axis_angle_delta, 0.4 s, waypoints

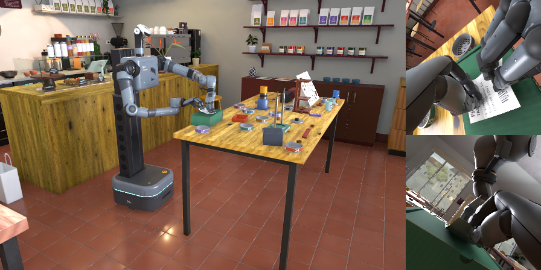R 574 -7 106, 82 -1 -57, 57 -1 82, 0, tips 17 42 123, 24 54 125, 6 55 124, -13 49 121. L 642 -9 88, 9 20 -98, -21 96 17, 0, tips 12 -37 124, 23 -43 121, 6 -49 124, -13 -52 121. Base. Camera 1480 -1943 615, -40 86 -32, 91 42 0

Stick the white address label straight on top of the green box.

right position: 0.2 0.0 0.0; rotation: 0.14 0.65 0.75 0.7; thumb: 0.1 0.9 -0.3; index: -0.1 -0.6 -0.3; middle: 0.0 -0.3 -0.2; ring: 0.0 0.1 0.0
left position: -0.2 0.6 -1.9; rotation: 0.58 0.81 0.05 0.9; thumb: 0.5 -2.2 -0.8; index: 0.0 0.2 -0.1; middle: 0.0 0.3 -0.2; ring: 0.0 0.0 0.0
base: 0.0 0.0 0.1
